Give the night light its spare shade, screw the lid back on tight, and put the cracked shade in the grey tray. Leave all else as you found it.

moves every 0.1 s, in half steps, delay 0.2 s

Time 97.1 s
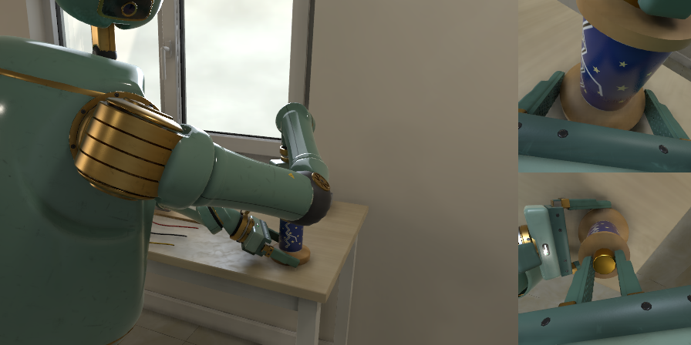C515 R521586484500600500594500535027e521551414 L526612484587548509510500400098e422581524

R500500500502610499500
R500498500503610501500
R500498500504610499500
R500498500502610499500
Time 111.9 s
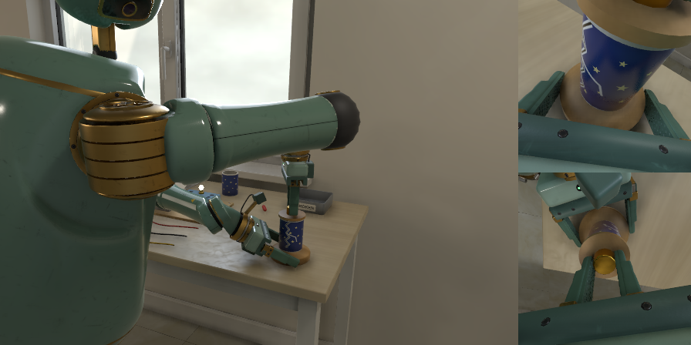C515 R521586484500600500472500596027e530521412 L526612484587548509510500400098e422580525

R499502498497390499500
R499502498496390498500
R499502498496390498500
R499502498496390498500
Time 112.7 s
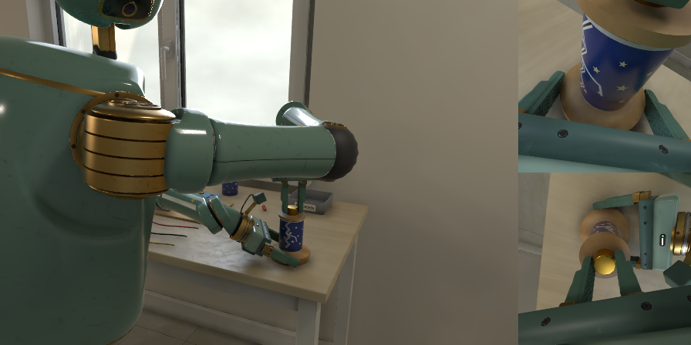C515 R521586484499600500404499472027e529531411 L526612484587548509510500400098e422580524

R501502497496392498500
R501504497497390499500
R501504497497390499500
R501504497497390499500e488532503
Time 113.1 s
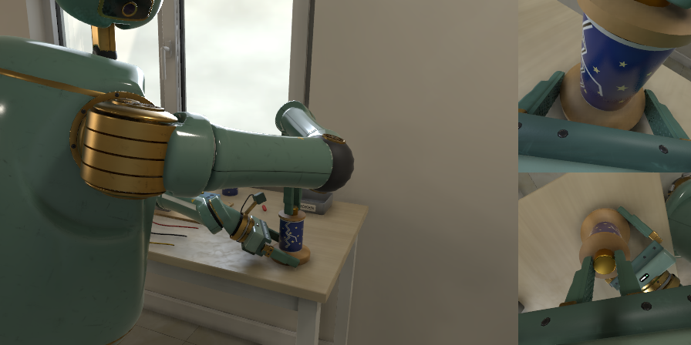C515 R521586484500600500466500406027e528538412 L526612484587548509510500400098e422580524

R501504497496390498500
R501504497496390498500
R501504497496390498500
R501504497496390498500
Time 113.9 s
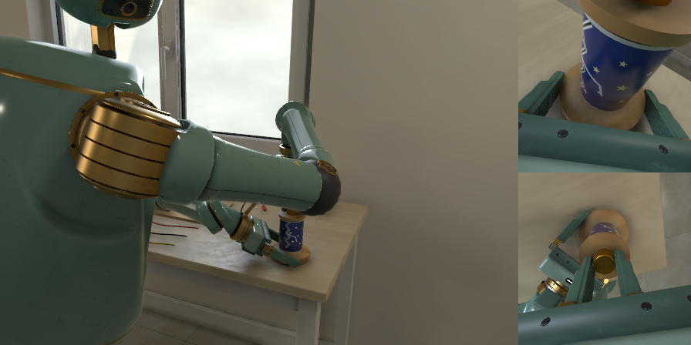C515 R521585484499600501597501476027e523549413 L526612484587548509510500400098e422580524

R499504498496438498500
hold
R499504498499496498500
hold
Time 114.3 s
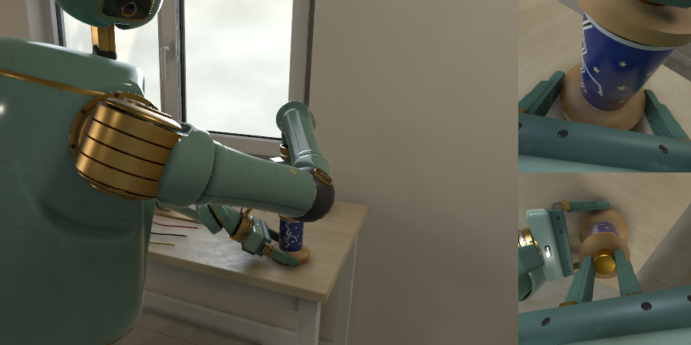C515 R521585484499600501594500533027e522550414 L526612484587548509510500400098e422580525

hold
R501504497500548500513
R501504497502594499500
R499502498502610499500
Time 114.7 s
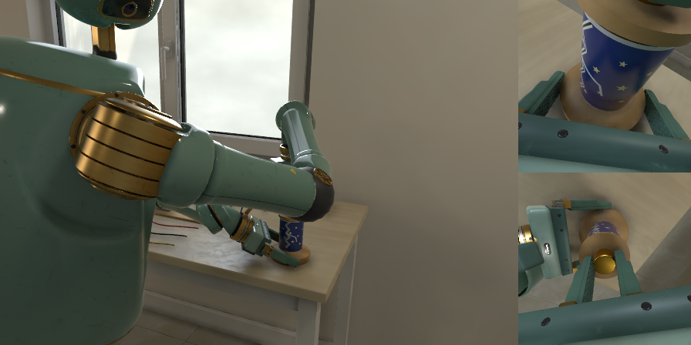C515 R521585484499600501595500531027e523549414 L526612484587548509510500400098e422580525

R498498501502612499500
R498498501502610499500
R500498500503608501500
R500498500503610501500
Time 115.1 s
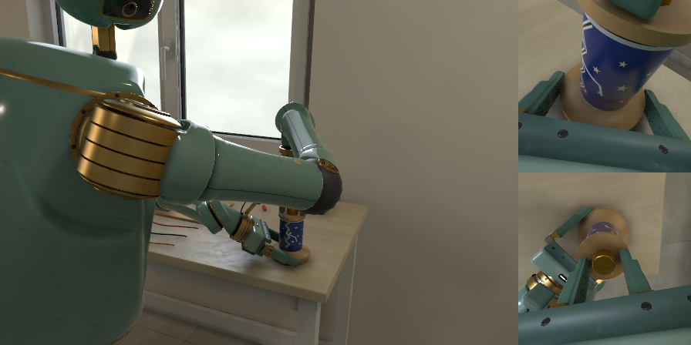C515 R521586484500600500587500451040e526543412 L526612484587548509510500400098e422581525

R499498498503610501500
R499498498503610501500
R500498500503610501500
R500498500503608501500
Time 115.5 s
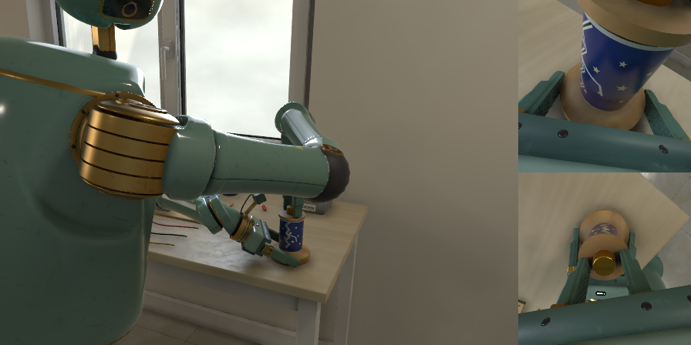C515 R521586484500600500522500402040e528538411 L526612484587548509510500400098e422580525

R500498500501608502500
R500498500501610502500
R500498500503610501500
R499498498503610501500
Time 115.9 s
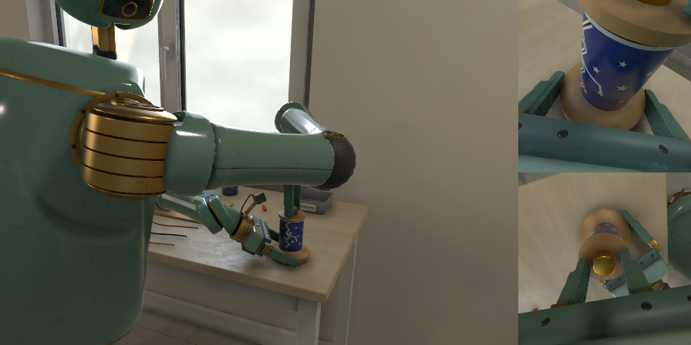C515 R521586484500600500451500413040e529533411 L526612484587548509510500400098e422580525

R499498498503608501500
R498498501503608501500
R498498501501610502500
R500498500501610502500
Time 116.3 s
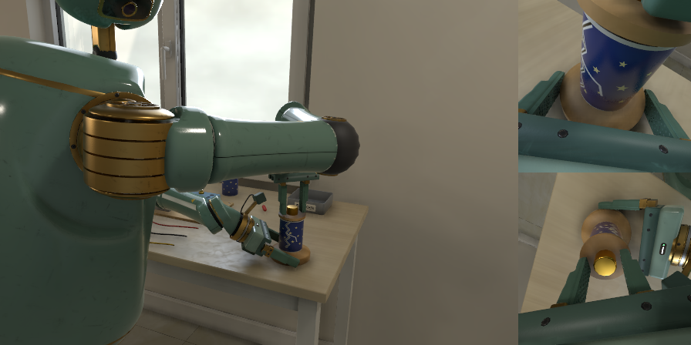C515 R521586484500600500401500488040e530526411 L526612484587548509510500400098e422580525

R500498500503608501500
R500498500503608501500
R497498499503610501500
R499498498503610501500
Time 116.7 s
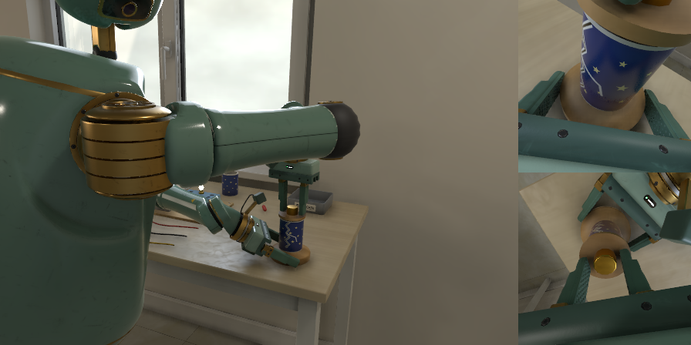C515 R521586484500600500425500566040e530520412 L526612484587548509510500400098e422580525

R500498500503608501500
R498498501503608501500
R498498501503602501500
R499498498501564502500
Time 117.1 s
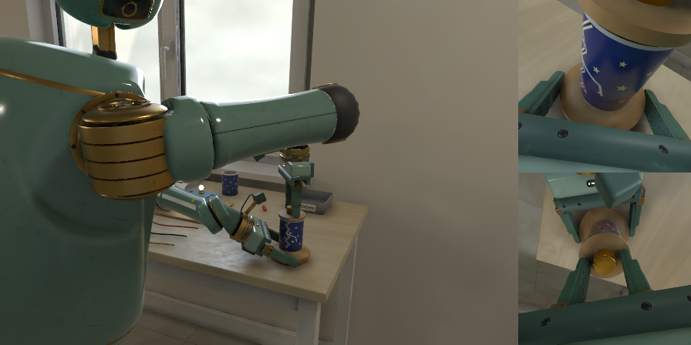C515 R521586484500600500499500600040e528513413 L526612484587548509510500400098e422580525

R500498500501514502460
R500500500500456500500
R499500498497412499500
R500500500497392499500
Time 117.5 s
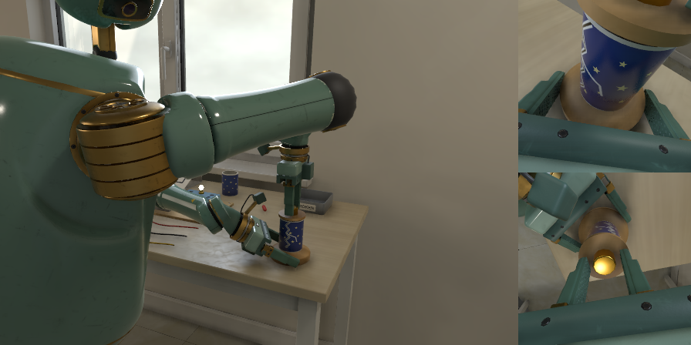C515 R521586484500600500531500595027e528512413 L526612484587548509510500400098e422580525

R500500500497388499500
R500500500499390498500
R500500500497390499500
R502500499497390499500
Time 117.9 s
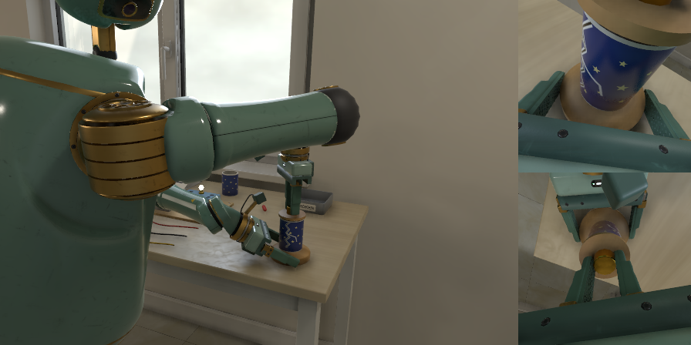C515 R521586484500600500453500588027e530519412 L526612484587548509510500400098e422581525

R500502500496390498500
R500502500496390498500
R500502500496392498500
R500502500499392498500
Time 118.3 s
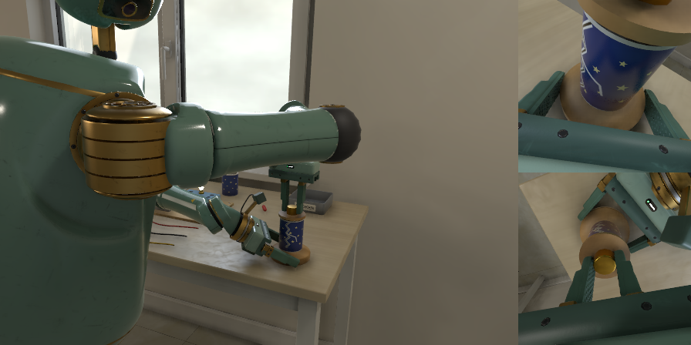C515 R521586484499600500403499524027e530526412 L526612484587548509510500401098e422581524

R500502500499390498500
R500502500498390497500
R499502498498390497500
R499502498499390498500
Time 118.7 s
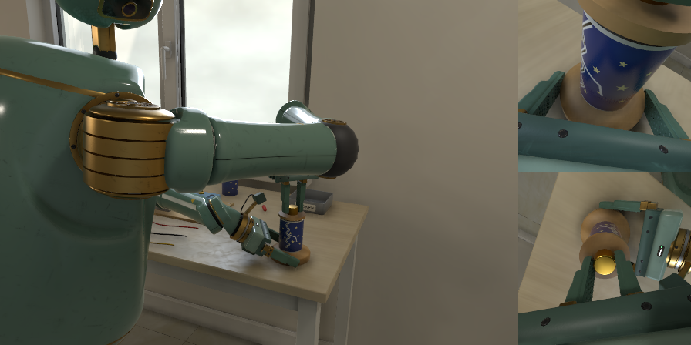C515 R521586484499600500417499444027e529531411 L526612484587548509510500401098e422581524

R499502498497390499500
R499502498497390499500
R499502498497390499500
R499500498496390498500
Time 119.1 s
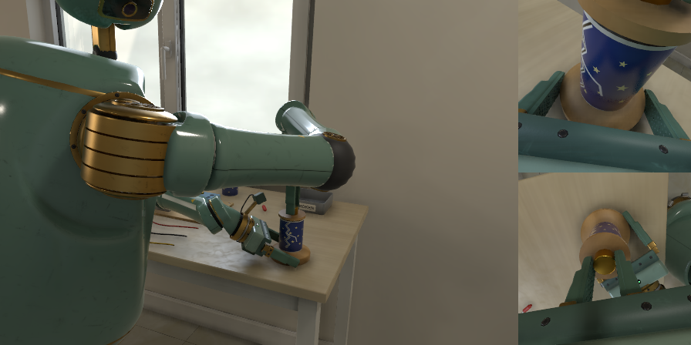C515 R521585484500600500486500401027e528537411 L526612484587548509510500400098e422581524

R499500498496390498500
R499500498497390499500e487528506
R499500498497390499500
R499498498497392499500
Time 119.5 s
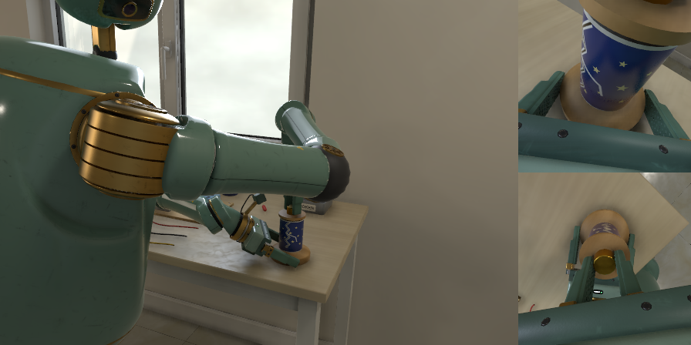C515 R521585484500600500565500424027e526542412 L526612484587548509510500400098e422580524

R498498497497392499500
R499498496497390499500
R501498497497398499500e484524508
R499498498497436499500
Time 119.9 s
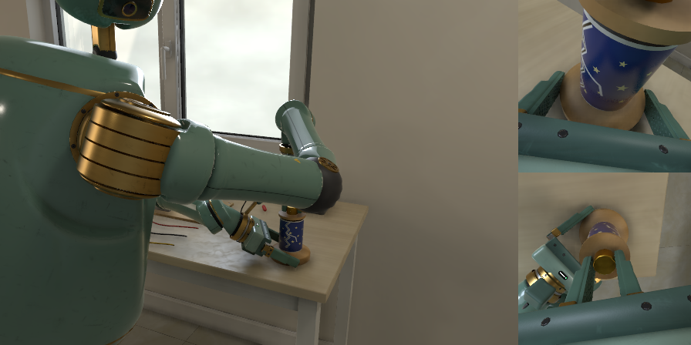C515 R521585484500600501600500497027e524547413 L526612484587548509510501400098e422580524

hold
hold
hold
R501498497497496499500
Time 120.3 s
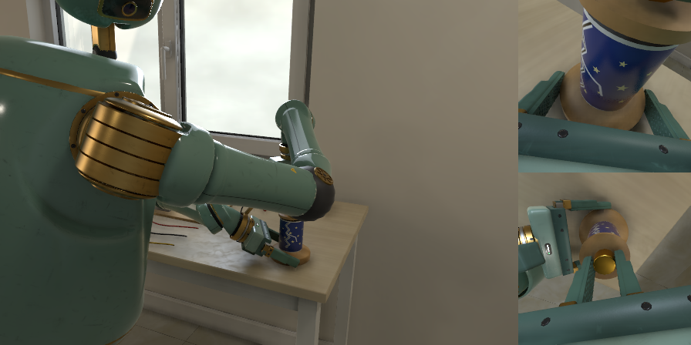C515 R521585484500600501594500535027e522549414 L526612484587548509510500400098e422580524

R501498497497490499500
R499498498500484500500
R499496498500478500500
R499496498499476498500
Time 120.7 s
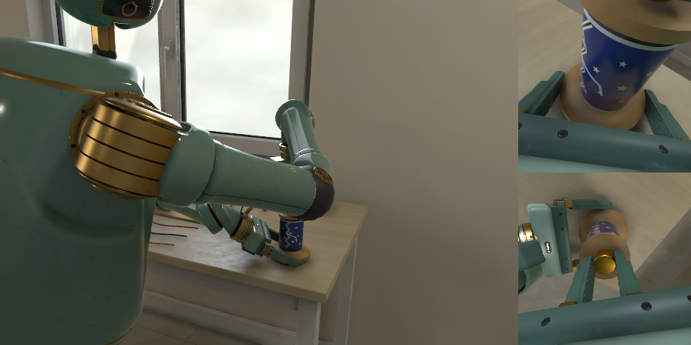C515 R521585484500600500591500540027e522550414 L526612484587548509510501400098e422580524

R499496498497476499500
R499496498498482501500
R499496498500488500500
R499496498
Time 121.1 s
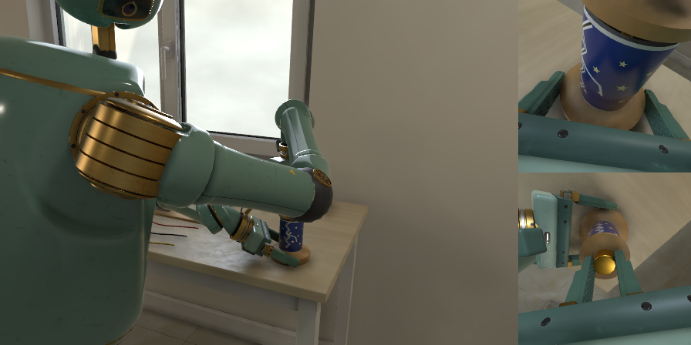C515 R521584484500600500583500556027e521550414 L526612484587548509510500400098e422580524

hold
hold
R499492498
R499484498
